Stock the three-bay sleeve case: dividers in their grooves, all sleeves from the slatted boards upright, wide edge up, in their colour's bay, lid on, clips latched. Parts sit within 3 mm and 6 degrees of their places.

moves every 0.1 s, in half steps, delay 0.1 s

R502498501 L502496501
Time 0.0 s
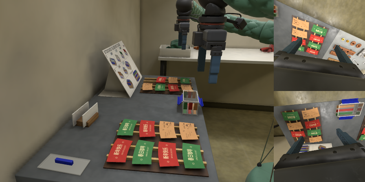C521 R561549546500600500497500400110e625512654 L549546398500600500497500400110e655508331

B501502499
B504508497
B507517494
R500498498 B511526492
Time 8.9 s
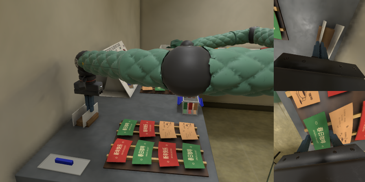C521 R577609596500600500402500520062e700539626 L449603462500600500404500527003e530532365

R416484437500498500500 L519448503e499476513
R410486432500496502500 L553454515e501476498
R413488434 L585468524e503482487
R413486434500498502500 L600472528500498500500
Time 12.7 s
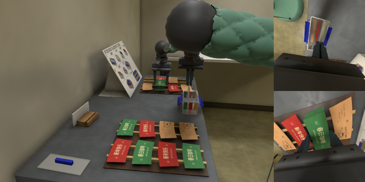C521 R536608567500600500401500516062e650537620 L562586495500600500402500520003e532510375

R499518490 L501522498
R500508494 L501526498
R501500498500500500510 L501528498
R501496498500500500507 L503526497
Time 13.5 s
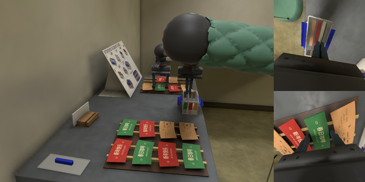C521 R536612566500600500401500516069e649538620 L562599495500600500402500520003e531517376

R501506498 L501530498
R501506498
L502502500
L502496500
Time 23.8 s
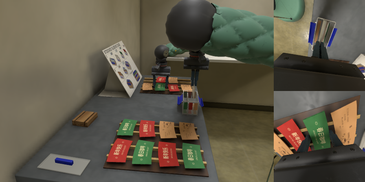C521 R536614566500600500401500516062e649539620 L568586495500600500402500520003e533508375

L501506498
L501514498
L501522498
L501526498
L501526498
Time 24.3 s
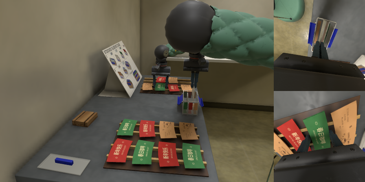C521 R536614566500600500401500516062e649539620 L568590495500600500402500520003e532511376

L502524500
L502522500
L501524498e497520511
L503534497e497522511
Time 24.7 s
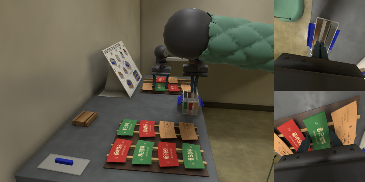C521 R536614566500600500401500516062e649539620 L568595495500600500402500520003e532514377

L503542497e495532512
L501538498e496530509
L500526498
L501514498
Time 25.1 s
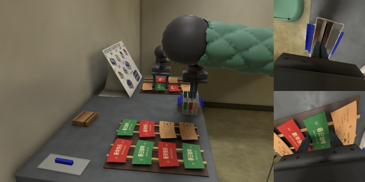C521 R536613566500600500401500516062e649538620 L568603495500600500402500520003e531517378

hold
hold
hold
R496478485 L501496498500500500510
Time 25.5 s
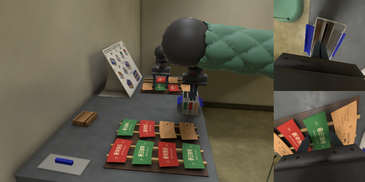C521 R536614566500600500401500516062e649539620 L568605495500600500402500520003e531518378

R490460468501500498500 L501496498500500500509
R479464433
R470482407e422498468
R463494390e411498459
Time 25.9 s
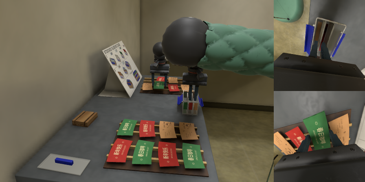C521 R532608556501600500401501516062e644537618 L568605494500600500402500520013e531518378

R463494390e408498454 L502494500
R465494389 L502472500
R466492391 L499446496
R465492389 L489434474
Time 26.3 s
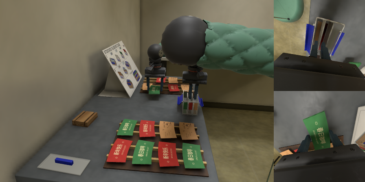C521 R523608531501600500401501516062e622536607 L567599494500600500402500520012e531516377

R463492390e412504440 L474438447500500500518
R463492390e413502436 L460446426
R463492388e414504431 L455452412
R464494392e420510430 L454458411
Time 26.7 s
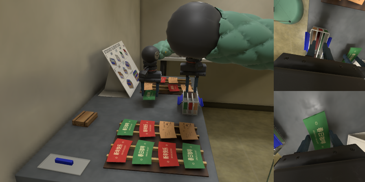C521 R515607508501600501401501516062e604536595 L560588481500600500402500520030e533510360

R464492392e421508425 L452456411
R464492392e424508420 L453458413
R464492392e425508416 L452456411
R463492388e426510412 L451456407
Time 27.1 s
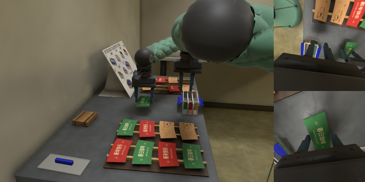C521 R506606486501600500401501516062e589536579 L549580463500600500402500520030e537507338

R465494389e432510410 L454460409
R465494389e435510407 L452462409
R464494394e440510404 L452466409
R464492394e444512401 L450472410
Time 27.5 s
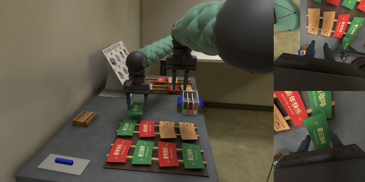C521 R499605465501600501401501516062e578536566 L539573446500600500402500520030e543506323

R467494397e448512402 L449474408
R476504422499502502500e461512419 L449480408
R485512450e475518444 L449486406
R493510479 L449492408
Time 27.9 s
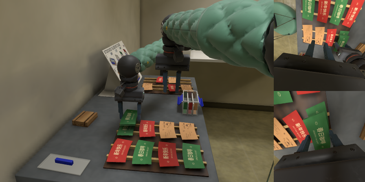C521 R492606446501600500401501517062e568537546 L526569424500600500402500520030e554508301

R499506496 L450494410
L449496408e539526443
L448496404e540522446
L451496405e537522451
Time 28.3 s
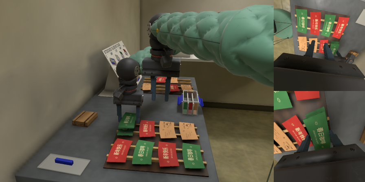C521 R491608445500600500401500517062e567538545 L516568406500600500402500520030e561511290

L449496406e533520459
L449498406e530516465
L449498408
L450496410
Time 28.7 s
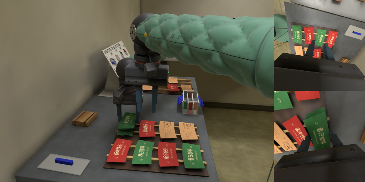C521 R491608445500600500401500517062e567538545 L503569384500600500402500520030e572516277

L452496411
L460496426e516508483
L472498445
L485496473
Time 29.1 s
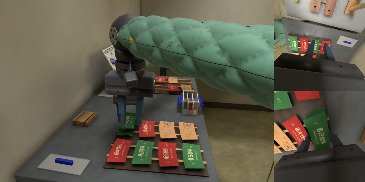C521 R491608445500600500401500517062e567538545 L495569369500600500402500520030e576518272

hold
hold
hold
hold
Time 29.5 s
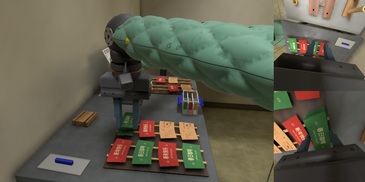C521 R491608445500600500401500517062e567538546 L493569367500600500402500520030e577518272

hold
R503498503 L503494503
L503494505
hold
R503496503
hold
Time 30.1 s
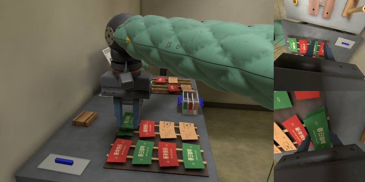C521 R491608445500600500401500517062e568538546 L494568367500600500402500520030e577518272

R502496501
hold
R501500496
R495508489
R494516485
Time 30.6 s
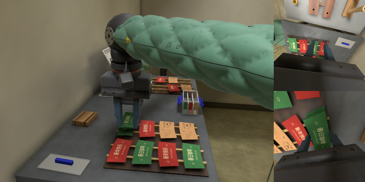C521 R491608445500600500401500517062e567539546 L494568367500600500402500520030e577518272

R497520488
R500514494
R500504500
R500496502500500500510
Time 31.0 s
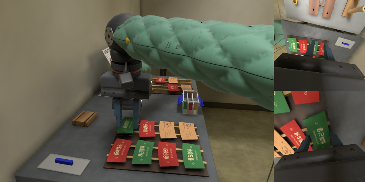C521 R490612442500600500401500517062e566541543 L493568367500600500402500520030e577518272

R502496501500500500507
hold
hold
R500500502
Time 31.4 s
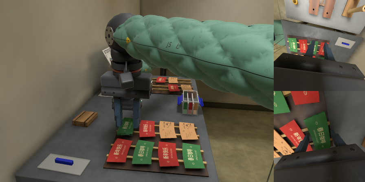C521 R490612442501600500401500517070e566541543 L494568367500600500402500520030e577518272

R500506502
R502508501
hold
hold
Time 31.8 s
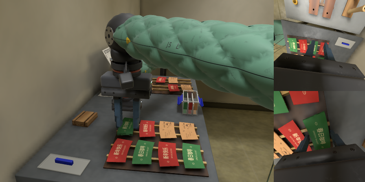C521 R490614442501600500401501517069e566542542 L494568367500600500402500520030e577518272

R502496501500500500481
hold
hold
hold
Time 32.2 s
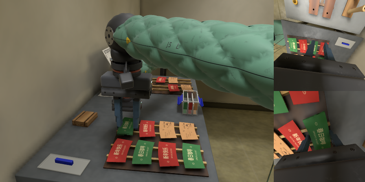C521 R490614442501600500401501517063e566542542 L494568367500600500402500520030e577518272

R502494500
R506476492
R512460476
R527462446
R541476417
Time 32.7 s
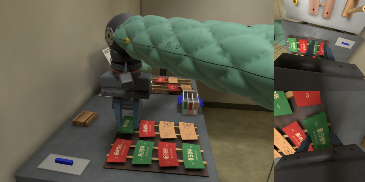C521 R491609439500600500401500517063e565539540 L494568367500600500402500520030e577518272

R548484399500498500500
R548484399
R547484401
R545486408
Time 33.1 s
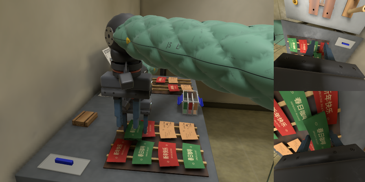C521 R499606421501600501401500516063e562538530 L494568367500600500402500520030e577518272

R535498429
R523508455
R512510481
R505504495
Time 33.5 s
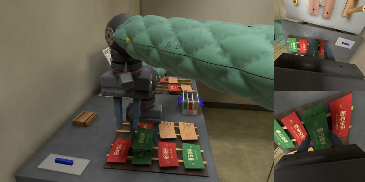C521 R506606405501600501401501516063e559539520 L494568367500600500402500520030e577518272

R502500501
hold
hold
hold
R498506492
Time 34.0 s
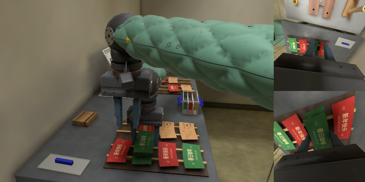C521 R506607404501600500401501516063e559539519 L494568367500600500402500520030e577518272

R494514483499498502500
R496520483
R498518490
R501512498
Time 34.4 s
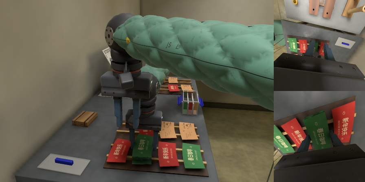C521 R505611401500600500401500515063e558542516 L494568367500600500402500520030e577518272

R502502501500500500510
R502498501500500500506
R502496501
hold
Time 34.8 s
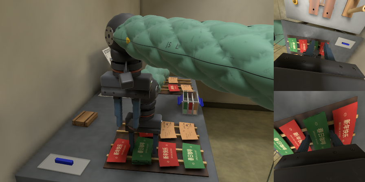C521 R505612401500600500401500515072e558542516 L494568367500600500402500520030e577518272

R502498501
R502504501
R502508501
hold
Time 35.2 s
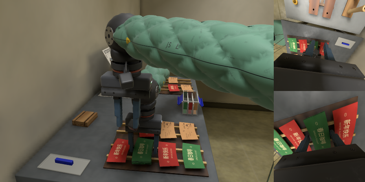C521 R505613401500600500401500515069e558543515 L494568367500600500402500520030e577518272

hold
R502496501500500500481
hold
hold
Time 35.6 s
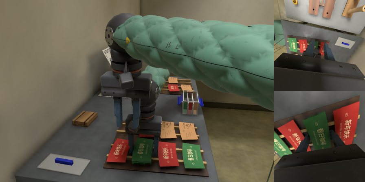C521 R505613401500600500401500515069e558543515 L494568367500600500402500520030e577518272

hold
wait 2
R504494501
R513476501
R527460501
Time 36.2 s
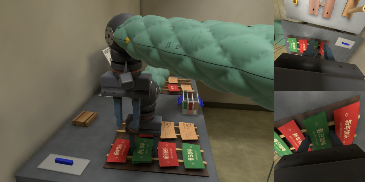C521 R505613401500600500401500515063e558543515 L494568367500600500402500520030e577518272

R560462499e501478510
R593476499e502486516
R609482499e501494520
R609482499e502500516
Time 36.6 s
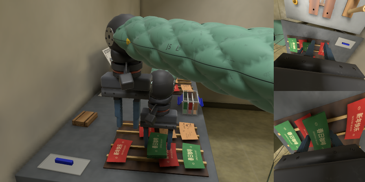C521 R522607400499600500401499515063e559537521 L494568367500600500402500520030e577518272

R611486498
R605490500
R579498500500498500500
R553508499
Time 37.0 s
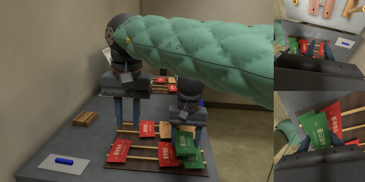C521 R540605400499600500401499515063e560536524 L494568367500600500402500520030e577518272

R527512499
R511506501
hold
R502498501
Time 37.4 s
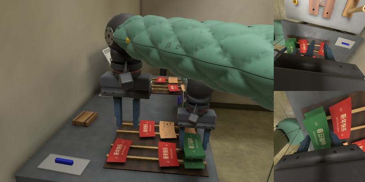C521 R545607400499600500401500514063e560537524 L494568367500600500402500520030e577518272

hold
hold
R501506489
R499516482500502498500
R500520484
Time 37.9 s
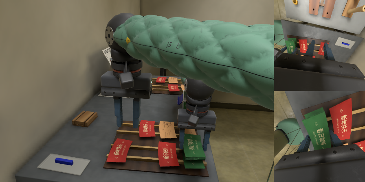C521 R545608398500600500401500514063e560538523 L494568367500600500402500520030e577518272

R500518492500500500500
R501510498
R502502500500500500510
R502498501500500500506
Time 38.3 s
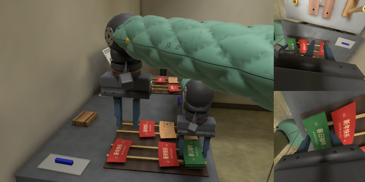C521 R544612396501600500401501515069e559540520 L494568367500600500402500520030e577518272

hold
hold
L503496505
L509496527499500496500
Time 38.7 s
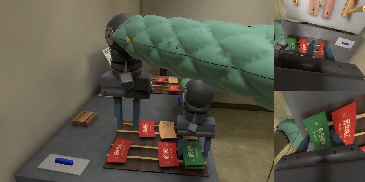C521 R545612396501600500401500515069e559541520 L494568367500600500402500520030e577518272

L513496552498500490500
R500502502 L518498580498498484500
R500508502 L522498595497498480500e433488569
L524496603496498478500e429486578
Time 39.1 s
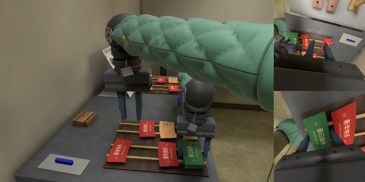C521 R544613396501600500401501515069e559541520 L497569382510599498402510519030e567516282

R504500499500500500481 L524494603496498478500e431486584
L526494603496498478500e433494585
L527494605496500478500e434498589
L525494607498500478500e437498593
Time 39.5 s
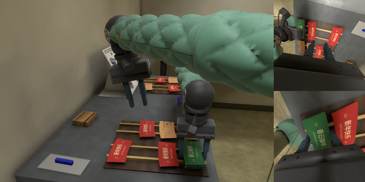C521 R544614396501600500401501515063e559541520 L502568403526596495405526517030e554512299

L525498605498498478500e441502594
L525496605496498478500e444504597
R501492504 L525494607496498478500e445512601
R501474510499500504500 L524494603496498478500e451514599
